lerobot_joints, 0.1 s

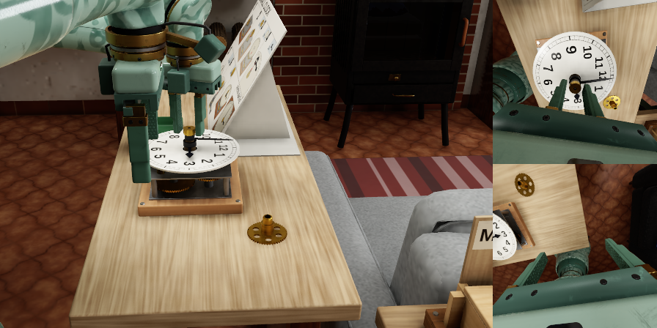R joints 133 36 -102 112 -100 105 -140, 456 -133 1001, 0 0 -100, 0 -100 0, 110. L joints 85 33 -60 108 139 -148 -160, 499 152 909, 1 0 -100, 94 -33 1, 30. Torso joints 211. Base. Camera 534 -768 1304, 7 89 -46, 100 -7 1
{"right_j1.pos": 133.0, "right_j2.pos": 35.8, "right_j3.pos": -101.6, "right_j4.pos": 112.0, "right_j5.pos": -99.5, "right_j6.pos": 105.3, "right_j7.pos": -140.1, "right_grip.pos": 100, "left_j1.pos": 84.7, "left_j2.pos": 32.8, "left_j3.pos": -59.8, "left_j4.pos": 108.1, "left_j5.pos": 139.3, "left_j6.pos": -148.5, "left_j7.pos": -160.5, "left_grip.pos": 28, "t1.pos": 211.1, "forward.pos": 0.0, "left.pos": 0.0, "turn_left.pos": 0.0}

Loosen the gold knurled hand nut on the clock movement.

{"right_j1.pos": 133.0, "right_j2.pos": 35.8, "right_j3.pos": -101.6, "right_j4.pos": 112.0, "right_j5.pos": -99.5, "right_j6.pos": 105.3, "right_j7.pos": -140.1, "right_grip.pos": 100, "left_j1.pos": 84.8, "left_j2.pos": 32.8, "left_j3.pos": -59.9, "left_j4.pos": 108.1, "left_j5.pos": 139.6, "left_j6.pos": -148.6, "left_j7.pos": -160.9, "left_grip.pos": 28, "t1.pos": 211.1, "forward.pos": 0.2, "left.pos": -0.1, "turn_left.pos": 0.0}
